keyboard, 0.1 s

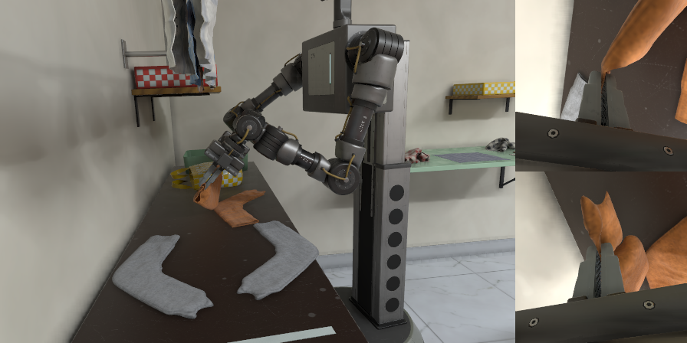R -155 241 1293, -63 74 -23, 75 66 6, 3. L -164 242 1015, -65 76 -8, 75 66 10, 3. Base. Camera 1162, -1 20 98, 100 4 0

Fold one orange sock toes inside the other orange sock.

R> d8 r1 w1 L> d7 r1
